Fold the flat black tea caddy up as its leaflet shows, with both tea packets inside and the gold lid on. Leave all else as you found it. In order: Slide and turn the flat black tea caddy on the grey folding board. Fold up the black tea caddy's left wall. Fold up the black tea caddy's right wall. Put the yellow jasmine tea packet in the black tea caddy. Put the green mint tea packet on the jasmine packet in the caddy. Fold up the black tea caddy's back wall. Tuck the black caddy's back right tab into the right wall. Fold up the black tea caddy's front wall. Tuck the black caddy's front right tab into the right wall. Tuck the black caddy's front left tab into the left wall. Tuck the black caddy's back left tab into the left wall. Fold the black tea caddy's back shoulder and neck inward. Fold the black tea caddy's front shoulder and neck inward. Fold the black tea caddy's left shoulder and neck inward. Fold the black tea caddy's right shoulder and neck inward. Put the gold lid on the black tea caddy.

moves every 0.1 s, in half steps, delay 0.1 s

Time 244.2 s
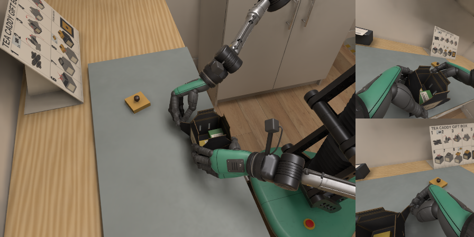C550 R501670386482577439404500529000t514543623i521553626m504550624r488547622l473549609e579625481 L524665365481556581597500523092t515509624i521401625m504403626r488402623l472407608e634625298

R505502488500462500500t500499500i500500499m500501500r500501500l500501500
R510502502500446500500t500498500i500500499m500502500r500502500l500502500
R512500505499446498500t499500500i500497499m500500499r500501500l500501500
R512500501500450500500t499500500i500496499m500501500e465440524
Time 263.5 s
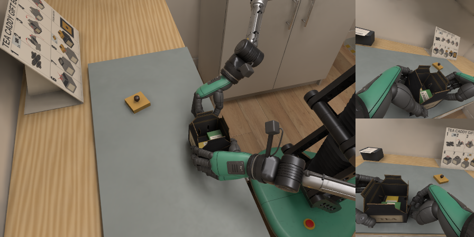C550 R521670388497587451400500506006t516537624i521557626m504558626r488559622l473560610e577617490 L524665364480556580597501524092t516507624i521399625m504402625r488401622l472407608e635625298

R503498521t511507498
R502500517499486498500t507504499 Lt498485503i499511502m500510501r500503501
R495502507501464497500t504501500
R489502496502448499500t502498501
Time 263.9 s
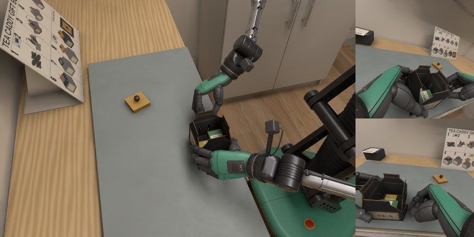C550 R522669391503587450400500494000t525543622i521557626m504558626r488559622l473560610e577613494 L524665364480556580597501524093t516509624i521400625m505402626r488402623l472407608e635625298

R489502492500442500500t500496502e468450502 Lm500509500r500501500
R491500491499442498500t498495502 L503510505
R489500492499446498500t497494502
R488498493500450500500t495495501
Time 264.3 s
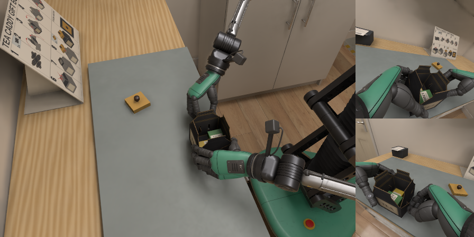C550 R520670389523587456410501456004t523539624i521557626m504558626r488559622l473560610e570603493 L524665364480556581597501523094t516510624i521400625m505402626r488401623l472407608e635625298

R488500495498454501500t494496501 L503508505
R490498494498460501500t494497500
R496498495500470500500t495500500
R498498496500480500500
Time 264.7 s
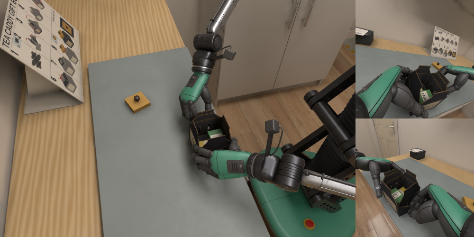C550 R519670388534587463426500433009t516534625i521557626m504558626r488559622l473560610e567602488 L524665365480556581597501523094t516510624i521400625m505402626r488401623l472407608e635625298

R501500497500488500500
hold
R500500500
hold
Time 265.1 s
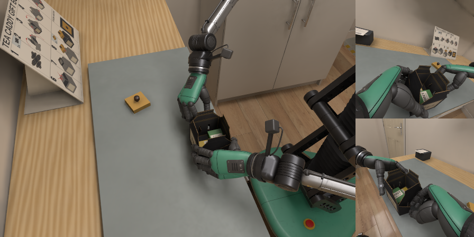C550 R519669388536587465429500429008t515535625i521557626m504558626r488559622l473560610e567603487 L524665365480556581597501523094t516510624i521400625m505402626r488401623l472407608e634625298

Ri500501500
Rt501501500
R500502500500506500500t501501499
R503502501500524500500
R507502501500540500500
R513498500500546500500e512496525
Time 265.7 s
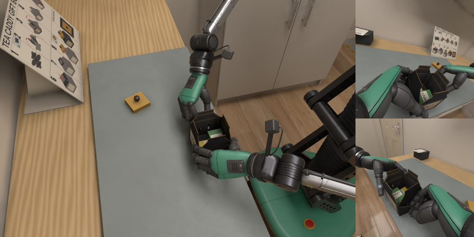C550 R519670388532587462422500437007t515536624i521558625m504558626r488559622l473560610e567601489 L524665365480556581597501523094t516510624i521400625m505402626r488401623l472407608e634625298

R514498497499548498500e524522522
R510498497500550500500
R509500496500548500500 Lt497483503
R509500496498540501500t500500501
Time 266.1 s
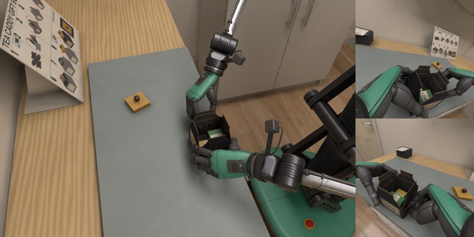C550 R521669388517587453406500466007t515536624i521558625m504558626r488559622l473560610e572607493 L524665365480556581597501523094t516510624i521400625m505402626r488401623l472407608e634625298

R510500497498532501500
R511500499500524500500t502499501
R511500499502520499500
R510502497499516498500t504498501i500499500
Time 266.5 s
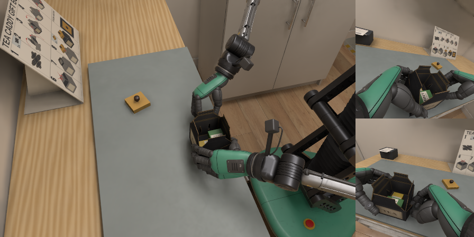C550 R523669388506587450401500487006t513537624i521559626m504558626r488559622l473560610e575612493 L524665365481556581597500523091t515508624i521401625m505403626r488401623l472407608e634625298

R509502496499512498500
R503502496500502500500t505497501 Lt499484503r500502500
R495502494500496500500i500498499
R492502493499502498500
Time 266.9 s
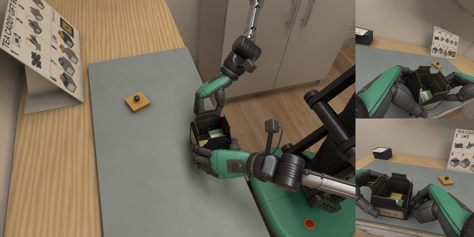C550 R523669388503587450400499492007t513537624i521559626m504558626r488559622l473560610e576613493 L524665365481556581597500523091t514508624i521401625m505403626r488402622l472407608e634625298

R491502491501512497500t506498500
R493502490502514499500
R493502490500512500500t508501500
R493504490500510500500t509503500
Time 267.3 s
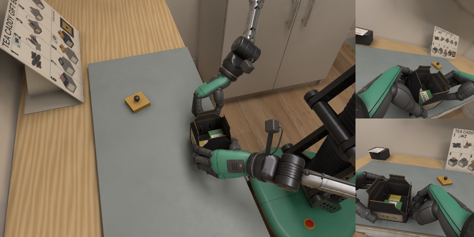C550 R522669387501587450400500499012t511531625i521557625m504558626r488559622l473560610e576614491 L524665365481556581597500523092t514508624i521401625m505403626r488402622l472407608e634625298

R493504490499508498500t510505500
R495504489499508498500t511507499 Lt500484503r500503500
R495504489500508500500t512508499
Rt513510498e495504489
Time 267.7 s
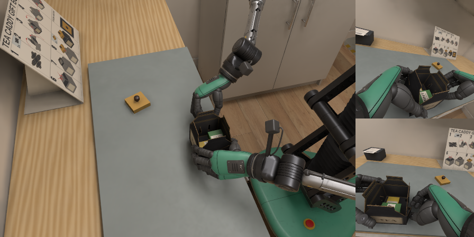C550 R521669387498587450400500504013t511530625i521557625m504558626r488559622l473560610e575615489 L524665364480556580597500524092t515508624i521401625m504402626r488402622l472407608e635625298

Rt513510498
Rt514511498
R497502490497502499500t515512497
Rt515512497 L505510511
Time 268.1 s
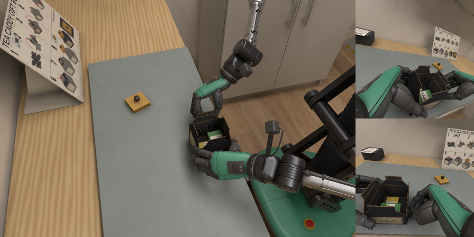C550 R520669387497587451400500505011t511532625i521557625m504558626r488559622l473560610e575615489 L524665364480556580597501524092t515507624i520400625m504402626r488402622l472407608e635625298

Rt515512497
R497500495498500501500t516508497i500504501m500503500r500503500l500503500
R499500503498496501500t516504497i500507500m500506500r500506500l500507500
R500500513498492501500 L504510513
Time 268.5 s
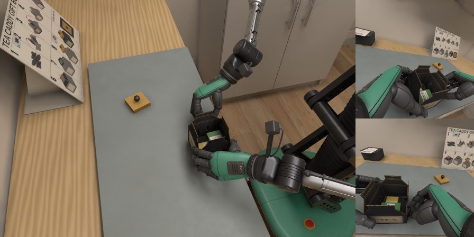C550 R520670387498587450400500505011t514534624i521559626m504560625r488560621l473562610e575615490 L524665363479556580597501525091t516507624i520400625m504402626r488401622l472407608e635625298

R502498519500490500500t513502497
R504494522500490500500t509500498
R501478524t505498500
R500464527t503496501
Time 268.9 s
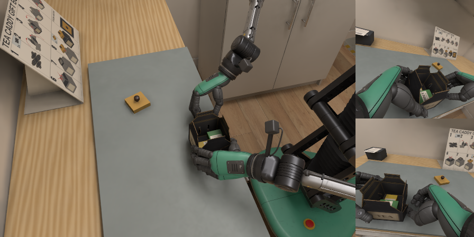C550 R521669391500587450400499498014t526535622i521564625m504564626r488565622l473567610e577612495 L524665365480556581597501524091t516507624i521400625m505402626r488402622l472407608e634625298

R498456528t501496502
R499460525t491496502
R497474517t488497502
R499490507
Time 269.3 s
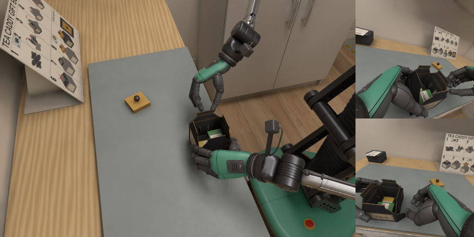C550 R521660396500587450400499498019t523530624i521564625m504564626r488565622l473567610e578607500 L524665365480556581597501523091t516507624i521400625m505402626r488402622l472407608e634625298

Rt495499500
hold
hold
hold
R510504502499520498500t500503500i500498500m500496500r500497500l500496500e499508494
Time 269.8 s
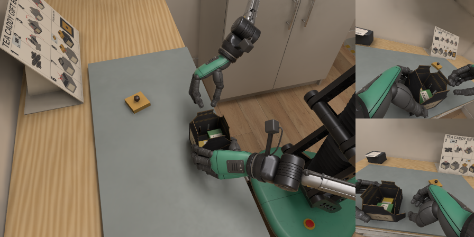C550 R521660397501587450400500498020t515529624i521564625m504564626r488565622l473567610e578607500 L524665365480556581597501523091t516507624i521400625m505402626r488402622l472407608e634625298

R521510503499542498500t500505500i500496500m500494500r500495500l500494500 Lt497485502i500511502m499510500
R530512501500552500500r500495500
R527512500500554500500t500504500i500496500r500496500l500497500
R523516498500550500500t500502499i500499500m500499499
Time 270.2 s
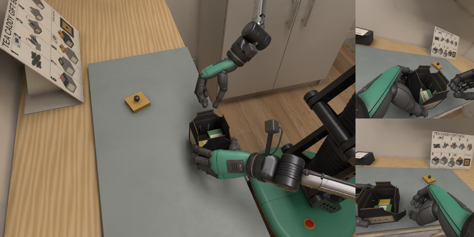C550 R525661397488586451403500525011t515533624i521561625m504559626r488560622l473562610e578614495 L524665365480556581597501523089t516506624i521401625m504402625r488402622l472407608e634626298

R518524491500544500500t500508498i500497499m500497499 Lt497488503i499509502r500503501
R506534484502528499500t500501500i500499500m500499500e496530455 Lt497489502m500508500
R493538481502508499500t500505498i500497499m500498499 Lt498488502i499507501r500502500
R481526485501480502500t501510497i500494499m500498499 Lt498484503i499509501r500501500
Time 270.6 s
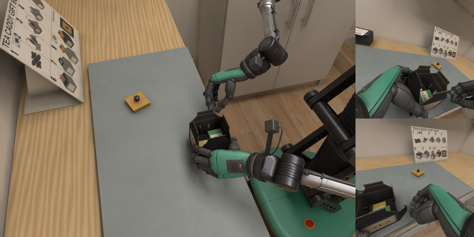C550 R527667395476587456413501549005t515538623i521558625m504557625r488558622l473561610e578620487 L524665365480556581597501523093t515509624i521401625m504403625r488402622l472407608e634625298

R479512488500458500500t500498500i500501500m500501500 Lt498484503i499510502r500502500
R473500491500448500500t500501500i499500500m500500501
R473498491500446500500t499493503i500502501m500502501 Lt498486503i499508502
R480498492498446501500i500501501e486460527 Lt498485503i499510502
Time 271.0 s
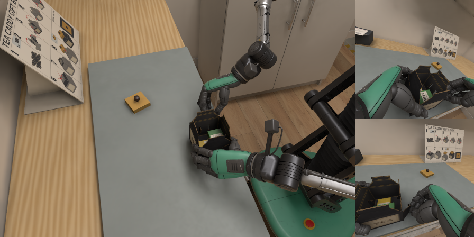C550 R523670392489587452403500523001t515540622i521557624m504556625r488558622l473561610e577615491 L524665365480556581597501523092t515508624i521401625m504403625r488402622l472407608e634625298

R488498493498446501500
R490498494500446500500m500501500
R490498494499446498500
R489498492497446499500
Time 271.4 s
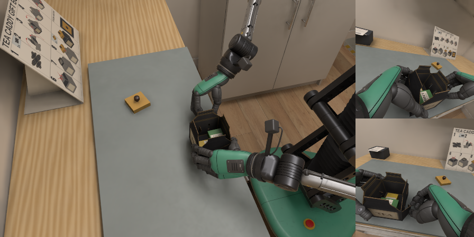C550 R521670391508587451401501485007t515536625i521558625m504558625r488558622l473561610e574608494 L524665365480556581597501523093t515510624i521401625m504403625r488402622l472407608e634625298

R489498492498448501500
R489496492498450501500
R488496495500452500500
R488496495500458500500
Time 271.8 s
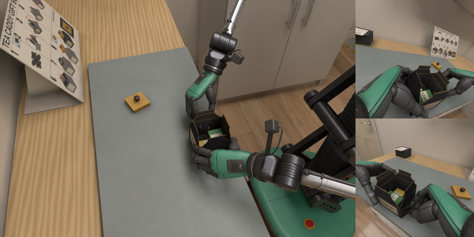C550 R520670389525587457413501451007t515536625i521558625m504558625r488558622l473561610e567599491 L524665365480556581597501523093t515510624i521401625m504403625r488402622l472407608e634625298

R490498494498462501500
R495498494498468501500
R497498495498478501500
R498498496500486500500
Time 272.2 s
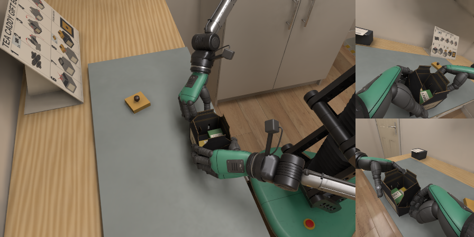C550 R519669388535587464427500431007t515536625i521558625m504558625r488558622l473561610e566601487 L524665365480556581597501523093t515510624i521401625m504403625r488402622l472407608e634625298

R499500498e496498493
hold
hold
hold
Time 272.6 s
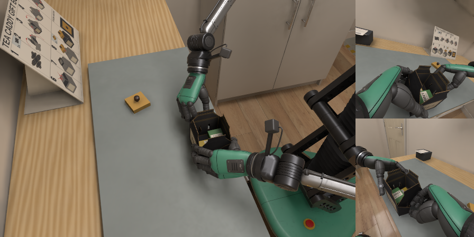C550 R519669388536587465430500428007t515536625i521557625m504558625r488558622l473561610e565601486 L524665365480556581597501523093t515510624i521401625m504403625r488402622l472407608e634625298

R502500499500518500500
R504502500500536500500
R510500502500544500500t501500499e505478524
R512500501500542500500e513502522
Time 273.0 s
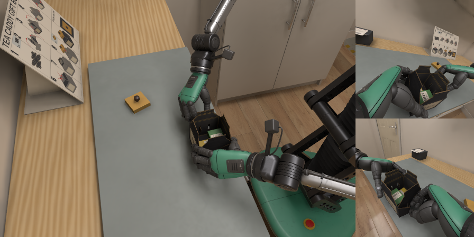C550 R519670388530587460420500440007t514536625i521558625m504558625r488558622l473561610e566597489 L524665365480556581597501523093t515510624i521401625m504403625r488402622l472407608e634625298

R511500499499544498500
R506500499500546500500
R506498499500542500500
R509498500500534500500t501500501
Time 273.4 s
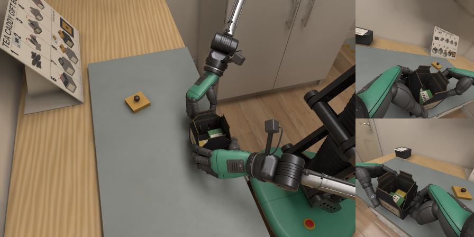C550 R521669388517587453406500467007t515536624i521558625m504558625r488558622l473561610e570604493 L524665365480556581597501523093t515510624i521401625m504403625r488402622l472407608e634625298

R511500499500528500500
R511500499500524500500
R510502497500518500500
R508502498500514500500t502498500
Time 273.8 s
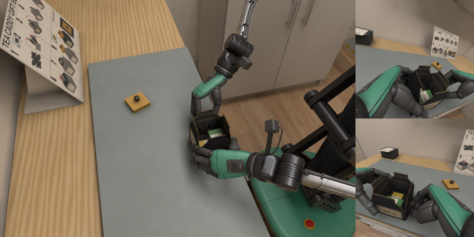C550 R522669388507587450401500486006t514537624i521558626m504558625r488558622l473561610e573608493 L524665365481556581597501523093t515510624i521401625m504403625r488402622l472407608e634625298

R503502496499506498500
R496502495499498498500t503497500
R490502494502504499500t504498501i500498499
R490502494502518499500t504499501
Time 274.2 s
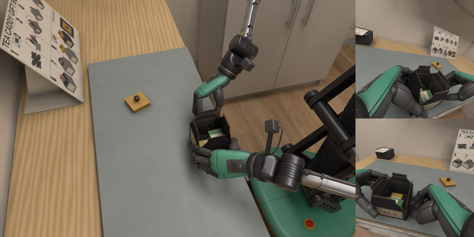C550 R522669388506586450401500489009t513535624i521558626m504558625r488558622l473561610e573609492 L524665365481556581597501523093t515510624i521401625m504403625r488402622l472407608e634625298

R494500492500520500500t505501501
R496502491500514500500t506503500
R496504491500510500500t507505499e494504487
R496504491499508498500t509506499e495504489
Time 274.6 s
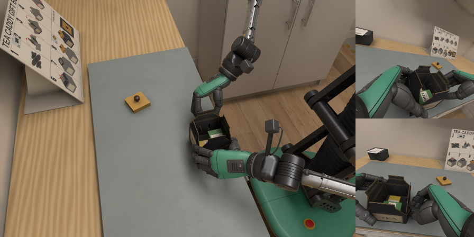C550 R521669388500587450400500500011t511531625i521557625m504558625r488558622l473561610e573611491 L524665365480556580597501523093t515510624i521401625m504403625r488402622l472407608e634625298

R496504491500508500500i500501501e497506488
R496504491500508500500t510507499
Rt511508498
Rt512509498
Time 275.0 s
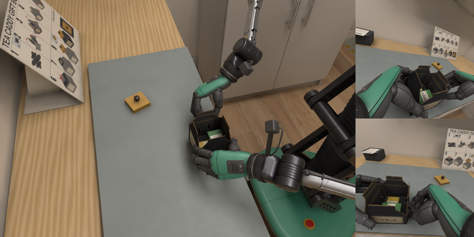C550 R521669387498587450400500505012t511532625i521558626m504558625r488558622l473561610e573611490 L524665364480556580597501524093t515509624i520401625m504402625r488402622l472407608e634625298

Rt513510498
hold
Rt513510498
R498500501t513510498
R501500511t514509498
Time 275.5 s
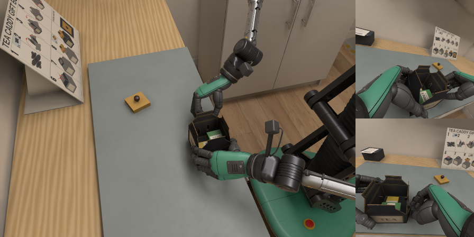C550 R521669387498587450400500505009t512535625i521558626m504558625r488558622l473561610e573611490 L524665364480556580597501524093t515509624i520400625m504402625r488402622l472407608e635625298

R502500519500498500500t513508498
R502500521500496500500
R498502514499478498500t505502499
R495504503499456498500t503500499
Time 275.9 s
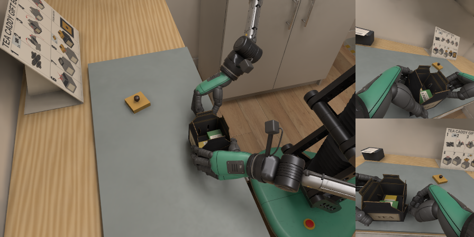C550 R521669391499587450400500502000t525543623i521558626m504558625r488558622l473561610e574609494 L524665364480556581597501524093t515509624i521400625m504402625r488402622l472407608e634625298

R490502494500442500500t496496501
R489500492500442500500t494494501
R489498492500448500500t492494502
R488498495500454500500t494496501
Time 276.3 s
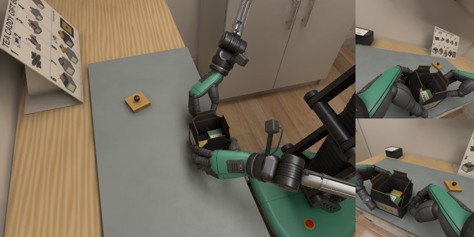C550 R521670390518587453406500465004t521539623i521558626m504558625r488558622l473561610e570601493 L524665365480556581597501523093t515509624i521400625m504402625r488402622l472407608e634625298

R489498496500458500500t495498501
R488500495500458500500e483494475
R490500494500460500500
R497500495499468498500
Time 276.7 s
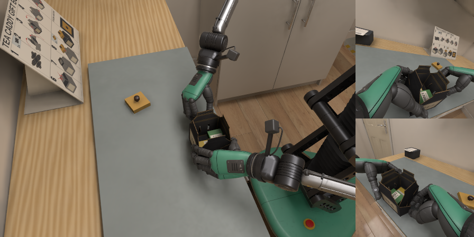C550 R519669389531587461421501439008t515536625i521558626m504558625r488558622l473561610e566598488 L524665365480556581597501523093t515509624i521400625m504402625r488402622l472407608e634625298

R498498496498480501500
R499498498498488501500
hold
L504508503
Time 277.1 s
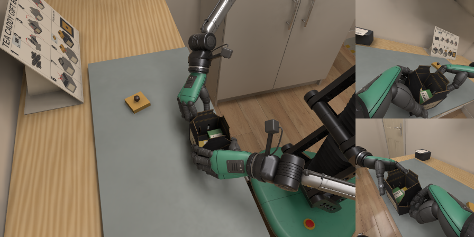C550 R519669388536586465430500428008t514536625i521558626m504558625r488558622l473561610e566601486 L524665365480556581597501523093t515509624i521400625m504402625r488402622l472407608e634625298

hold
hold
R502502499502516499500
R504502500502534499500
R509500500500542500500
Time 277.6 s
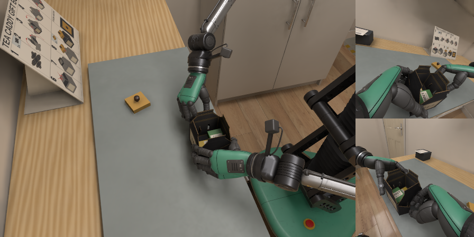C550 R519669388534587463425501434008t514536625i521558626m504558625r488558622l473561610e565598488 L524665365480556581597501523093t515509624i521400625m504402625r488402622l472407608e634625298

R513498498500542500500e511496522
R513498498500542500500
R508500498500542500500
R506500499500538500500t501500499
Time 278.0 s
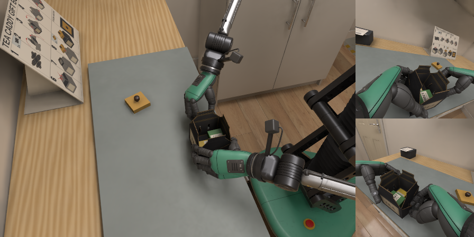C550 R521669388521587455409500458007t514536625i521558626m504558625r488558622l473561610e569600492 L524665365480556581597501523093t515509624i521400625m504402625r488402622l472407608e634625298

R509500500500534500500
R511500499500528500500
R511500499500522500500
R509500500500518500500i500499499
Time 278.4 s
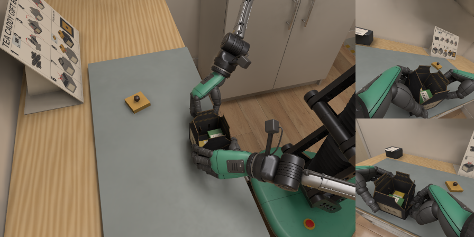C550 R522669388511587451402500479007t515536624i521558626m504558625r488558622l473561610e572606493 L524665365481556581597501523093t515509624i521400625m504402625r488402622l472407608e634625298

R507500501500514500500t501499501
R502502499500504500500t502499501
R494500496499496498500t501501500i500496499r500496500l500495500
R491500495500504500500t502505498i500494498m500498499r500494500l500494500
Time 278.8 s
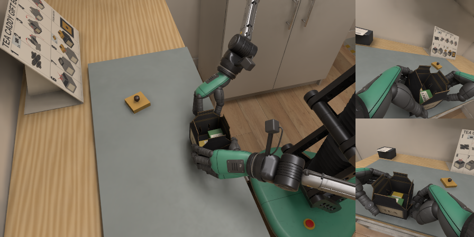C550 R523669388507587451401500486008t514536624i521559625m504558625r488558622l473561610e573608493 L524665365481556581597501523093t515509624i521400625m504402625r488402622l472407608e634625298

R490500494500516500500i500495499
R493500495500520500500t501503499i500498500l500497499
R494500496500516500500t501502500i500499500r500505500l500505500
R496500495500512500500
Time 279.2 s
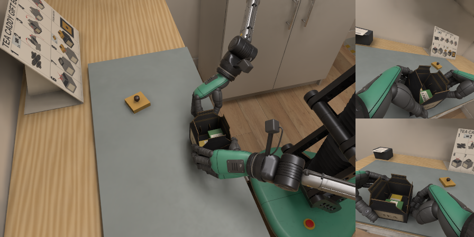C550 R521669387503587450400500495000t515540622i521554625m504556624r488553622l473555609e573610491 L524665365481556581597501523093t515509624i521400625m504402625r488402622l472407608e634625298

R496502497500512500500t501502500
R496500495500512500500i500501500
R497500495500512500500t501495502i500504501m500502501e496504491
Rt501494502i500504501
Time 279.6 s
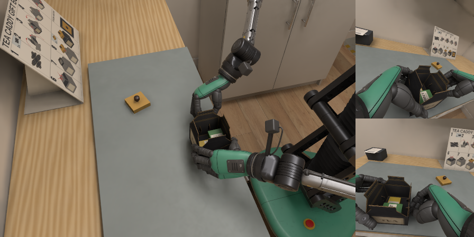C550 R520669387499587450400500503000t513541623i521554624m504556624r488558622l473560610e573612489 L524665365481556581597501523093t515509624i521400625m504402625r488402622l472407608e634625298

Rt502493502
Rt503493502
hold
R501500502t504490502i500503500m500503500r500503500l500503500
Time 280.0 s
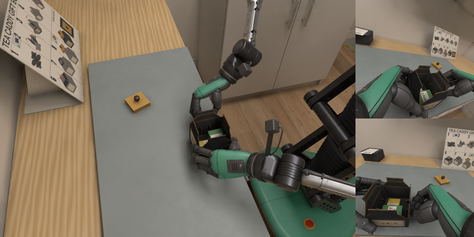C550 R520669386497587450400500506005t513538624i521557625m504558625r488558622l473561610e573612489 L524665365481556581597500523093t515509624i521400625m504402625r488402622l472407608e634625298

R498492519500496500500t504486501i500507500m500506500r500507500l500506499
R494480538502492499500t504485501m500506500
R500450545512488501500t502491500
R509422538521488501500t499502499
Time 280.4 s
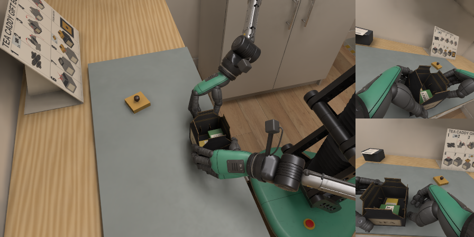C550 R519666391499587451400500502025t517524625i521564625m504564625r488564622l473566609e573607494 L524665365481556581597500523093t515509624i521400625m504402625r488402622l472407608e634625298

R520402519529486504500t498506499e482442513
R527400496535482503500
R533422457541478502500t499503500
R538450423544476503500
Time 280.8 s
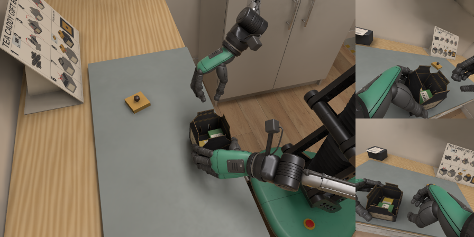C550 R524647394501595470400498491021t515528624i521564625m504564625r488565622l473566609e568598492 L524665365481556581597501523093t515509624i521400625m504402625r488402622l472407608e634625298

R534474410539478503500 L501510502
R529484417532482502500e455486395
R520490441523486502500e470484419
R514494460514490502500
